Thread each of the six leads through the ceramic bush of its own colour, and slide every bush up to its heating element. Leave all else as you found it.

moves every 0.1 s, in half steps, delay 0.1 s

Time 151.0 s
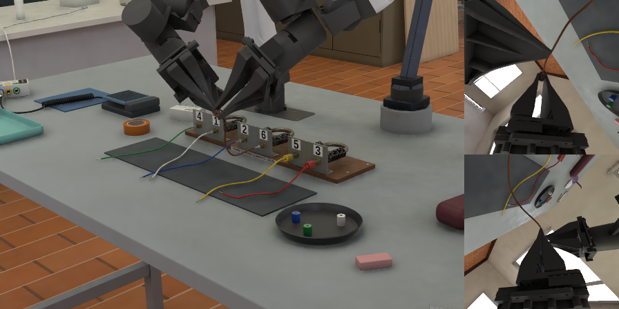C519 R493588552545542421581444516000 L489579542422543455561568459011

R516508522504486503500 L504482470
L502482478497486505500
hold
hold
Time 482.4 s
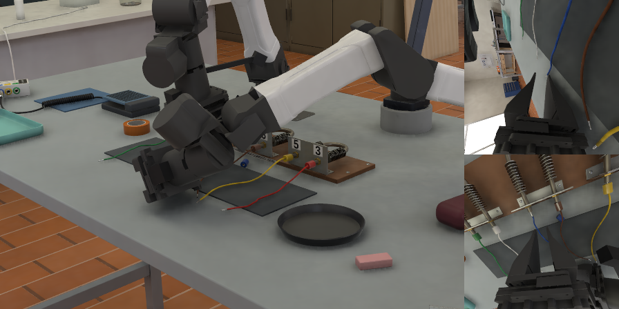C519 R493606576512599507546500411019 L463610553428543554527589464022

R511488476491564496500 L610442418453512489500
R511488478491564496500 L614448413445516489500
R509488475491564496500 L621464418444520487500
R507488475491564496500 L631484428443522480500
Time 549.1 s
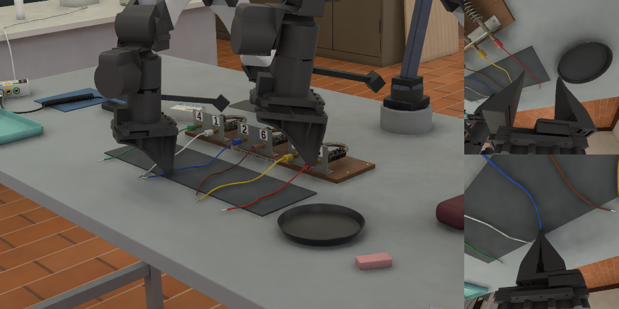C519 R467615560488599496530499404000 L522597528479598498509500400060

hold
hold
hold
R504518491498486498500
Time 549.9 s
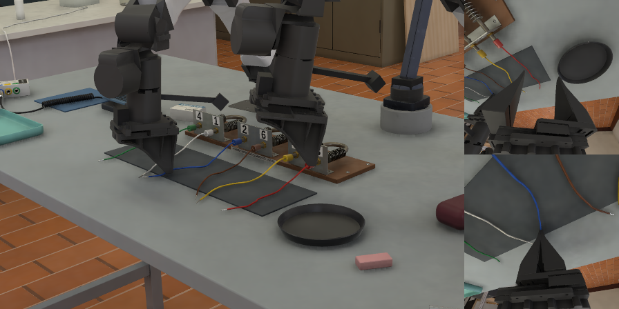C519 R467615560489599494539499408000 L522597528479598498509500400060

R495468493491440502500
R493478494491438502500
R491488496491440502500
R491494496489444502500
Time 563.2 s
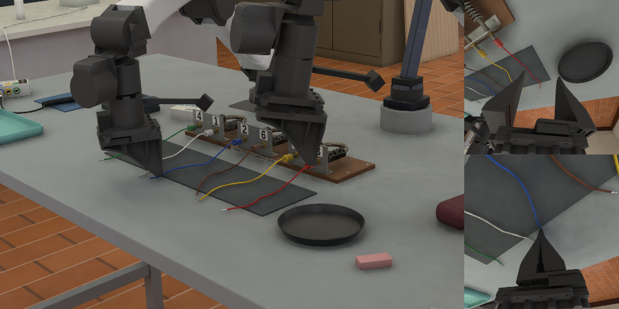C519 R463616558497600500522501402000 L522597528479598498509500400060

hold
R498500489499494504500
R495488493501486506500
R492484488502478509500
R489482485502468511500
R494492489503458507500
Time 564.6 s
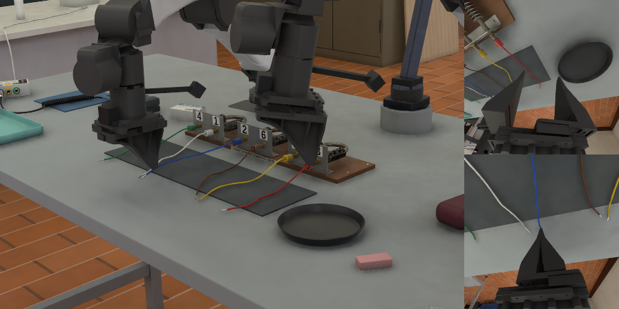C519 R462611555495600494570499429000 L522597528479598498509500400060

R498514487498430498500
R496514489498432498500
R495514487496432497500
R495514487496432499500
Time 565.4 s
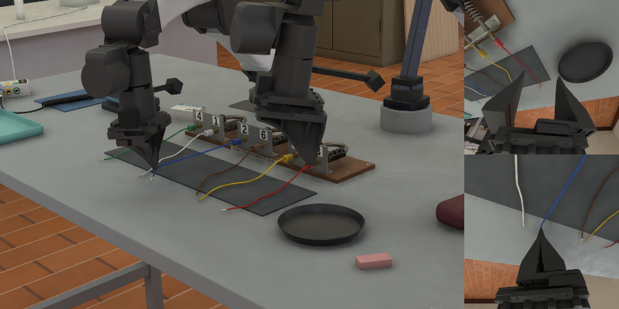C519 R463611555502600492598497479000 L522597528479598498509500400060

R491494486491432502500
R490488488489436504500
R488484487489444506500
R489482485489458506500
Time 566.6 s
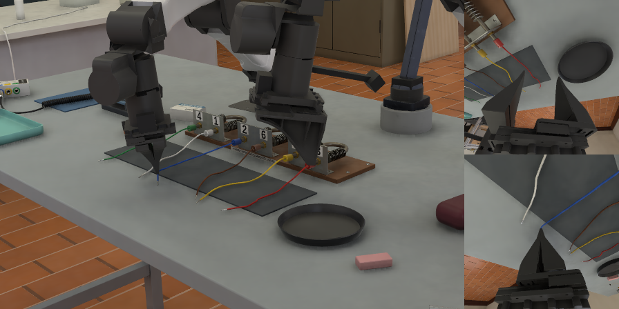C519 R463613556505600493600495507000 L522597528479598498508500400060

R470474467480518516500
R467476471482532517500
R469478473482546517500
R470480478482554517500
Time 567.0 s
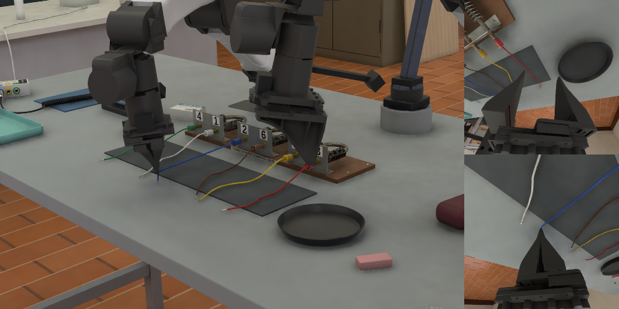C519 R463613555504600492600496499000 L522597528479598498508500400060

R469482480484558517500
R471480482485562515500
R473478482485562515500
R475476483485564513500
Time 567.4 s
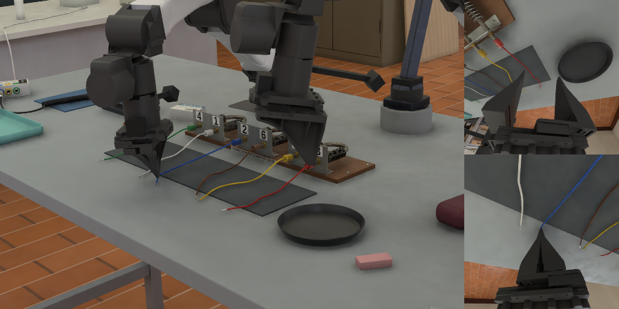C519 R463614555500600492597498475000 L522597528479598498508500400060

R478476485485564513500
R478476487487564512500
R480478490487564512500
R482478490487564512500
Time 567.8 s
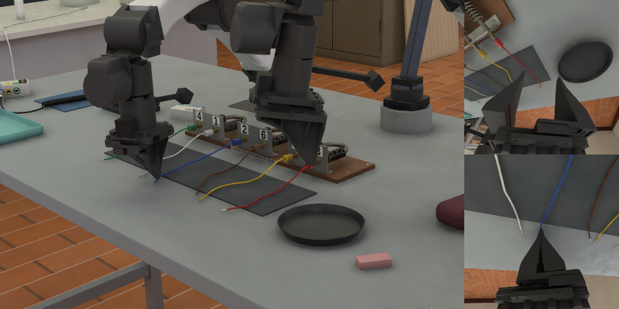C519 R462615555496600492587499451000 L522597528479598498508500400060

R485478493490564510500
R485478493490562510500
R487478493490558508500
R487480495490550508520
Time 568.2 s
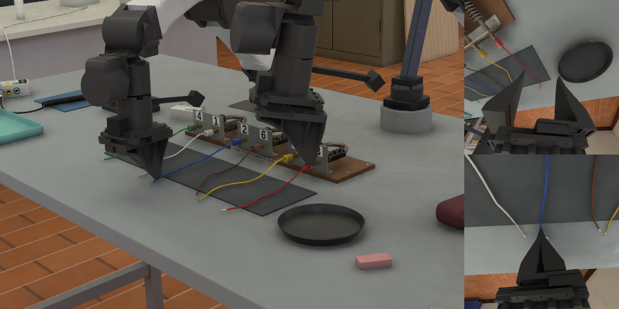C519 R462615555493600493572500430000 L522597528479598498508500400060

R487480495490538508500
hold
hold
hold
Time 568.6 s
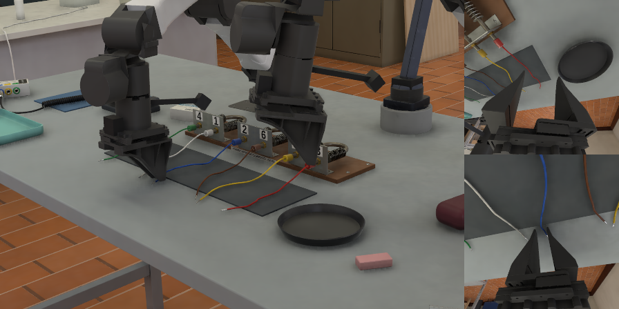C519 R462616556492599494562500421020 L522597528479598498508500400060

R487476493493508507500
R487474493
R488460498
R491446502497506505500
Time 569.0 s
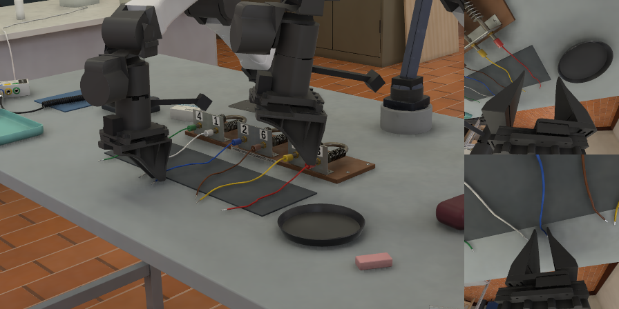C519 R462615556492599494561500420020 L522597528479598498508500400060

R506440511499508504500
R521434518499512504500
R524436515494516507500
R518440510490518510530
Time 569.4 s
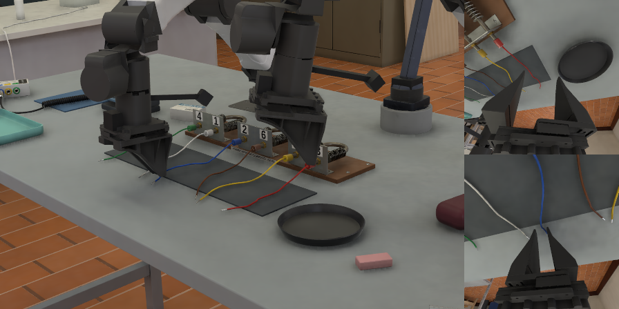C519 R464612557491599494558500419020 L522597528479598498508500400060

R513454505490516510500
hold
hold
R496484491
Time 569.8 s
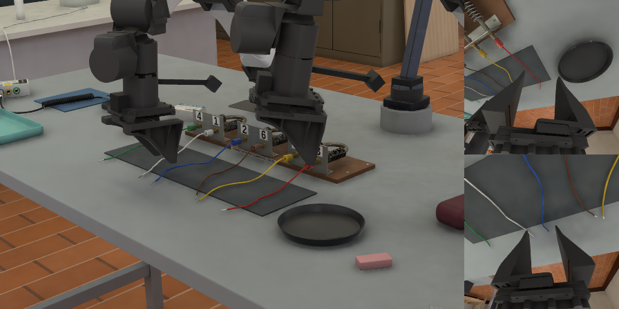C519 R466608558490599493554500416050 L522596528479598498508500400060

hold
hold
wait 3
R531480517501494496472
R565480542507486485500
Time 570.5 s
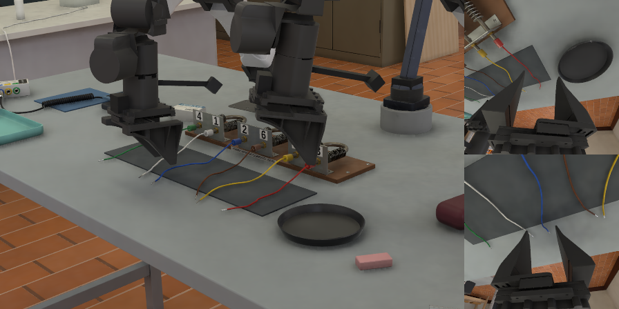C519 R466608558489599493553500415049 L522596528479598498508500400060

R601478567513478478500
R624476584516472471500
R634474594518470469500
R628480593517472469500
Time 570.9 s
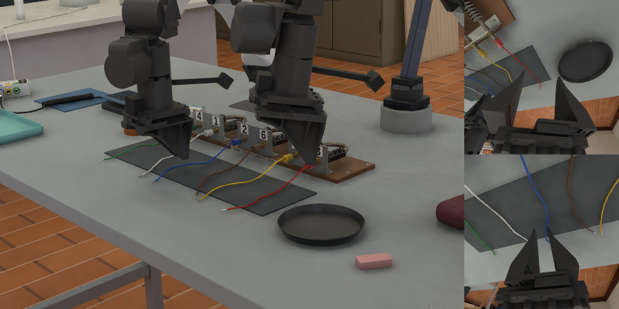C519 R478609567498600501560501420022 L522596528479598498508500400060

R598496569509478477500
R565512540499486485500
R538518516491494494500
R521520496486500497500
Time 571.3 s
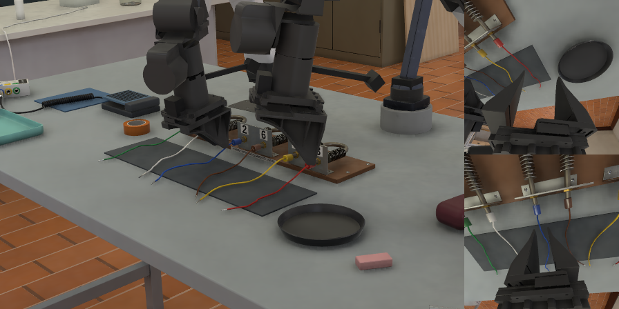C519 R492610578509599510567501426022 L522596528479598498508500400060

R511510486
R506500479
hold
R506488483487502502500
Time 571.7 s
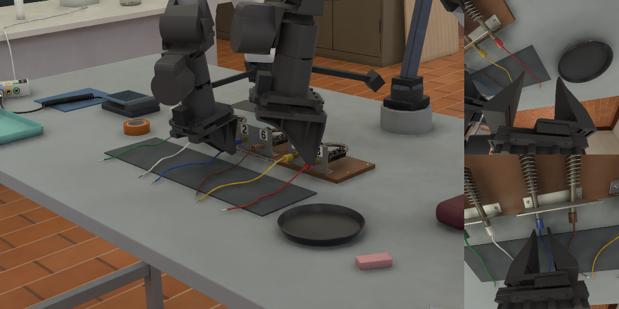C519 R493614579510599509567500426022 L522596528479598498508500400060

hold
hold
hold
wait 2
R506488491490500500486
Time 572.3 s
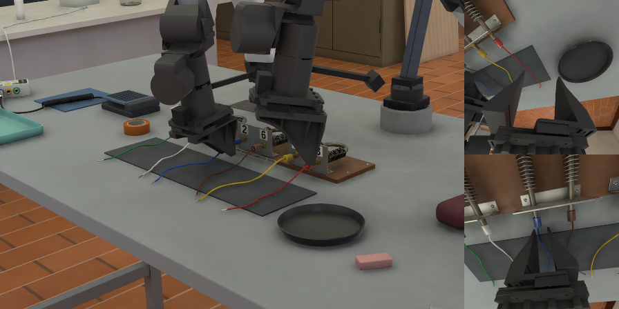C519 R493614578509599507567499426022 L522596528479598498508500400060

R504488493
R505488495
R505488497
R507488497
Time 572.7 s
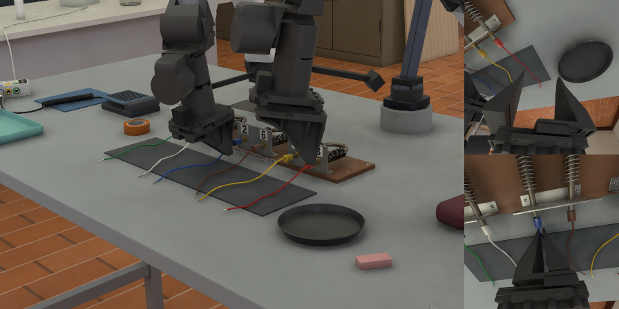C519 R493614578509599507567499426006 L522596528479598498508500400060

R509488498
R513488496
R515488497490502500500
R516488499
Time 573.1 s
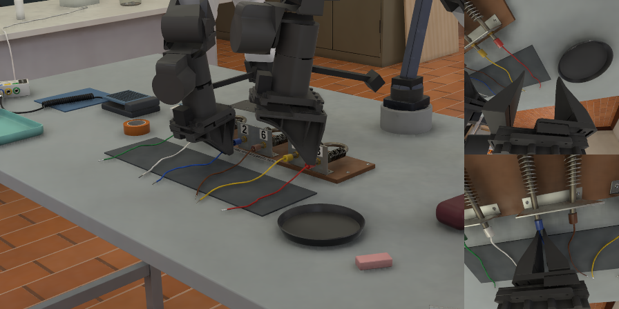C519 R494614579509599507567499426006 L522596528479598498508500400060

R518488500
R517488497
R515490495
hold
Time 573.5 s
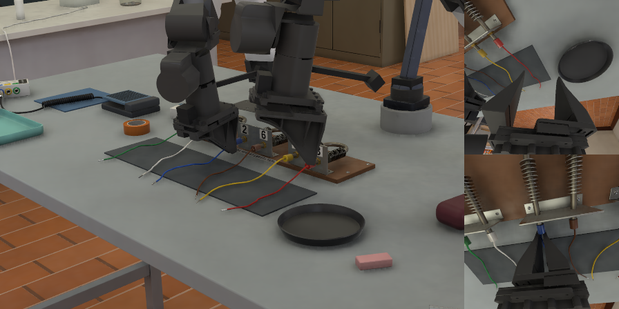C519 R495614581509599506567499426006 L522596528479598498508500400060

R511490494
hold
hold
hold
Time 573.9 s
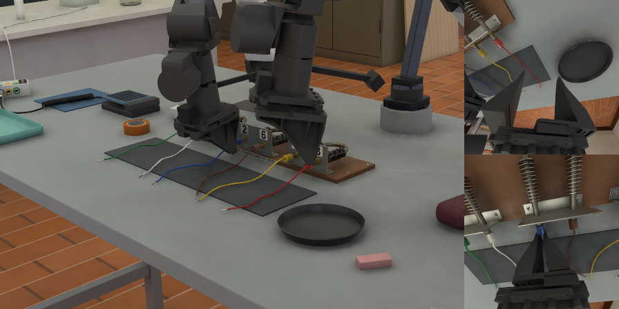C519 R495614581509599506567499425006 L522596528479598498508500400060

hold
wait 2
R506496493498500498514
R499502494501500496500
R497502495503498496500
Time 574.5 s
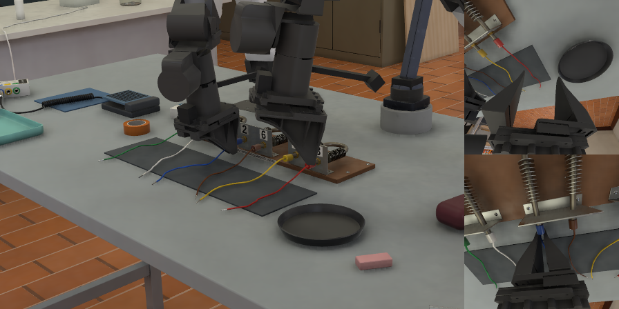C519 R495614581509599506567499425020 L522596528479598498508500400060

R493496494
R488470489498498502500
R484444491494498507500
R477426493491498513500
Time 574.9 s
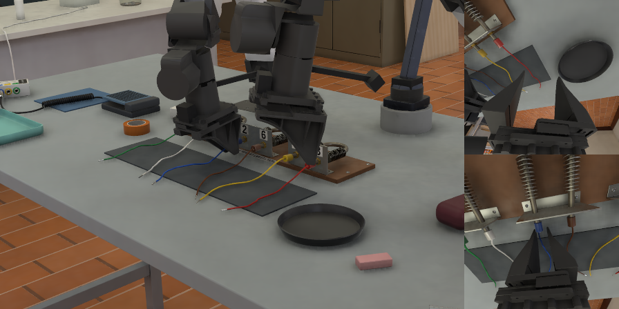C519 R494613579508600505567498425020 L522596528479598498508500400060

R468414498489498516540
R456408505486498520500
R445406511483498523500
R442418517485498524500
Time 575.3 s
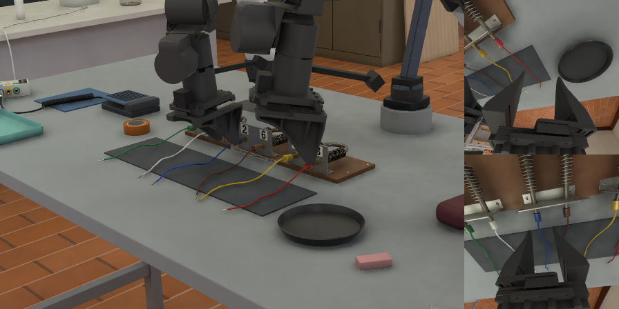C519 R491605578503600500567498426060 L522596528479598498508500400060

R445432518487498522500
R460450514
hold
hold
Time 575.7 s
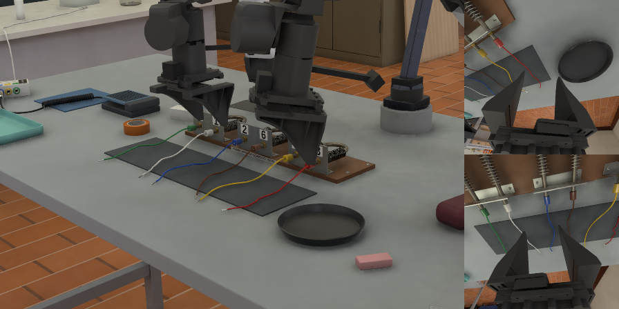C519 R485598580495600495567499425060 L522596528479598498508500400060

hold
hold
hold
hold
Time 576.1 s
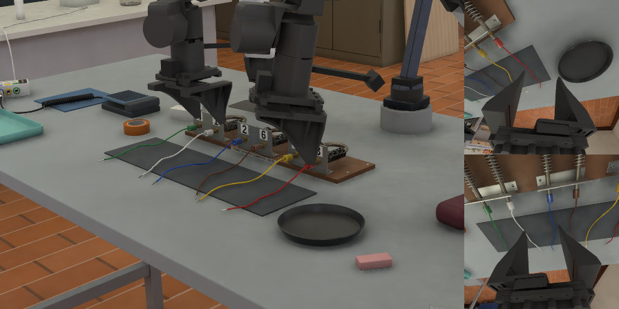C519 R484598580495600495567500426060 L522596528479598498508500400060

hold
hold
hold
hold
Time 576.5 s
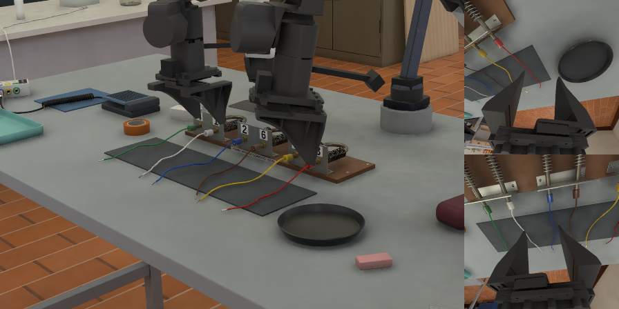C519 R484598580495600495567500426060 L522596528479598498508500400060

hold
hold
hold
hold
hold
hold
hold
hold
hold
hold
R489474502497498505500
done
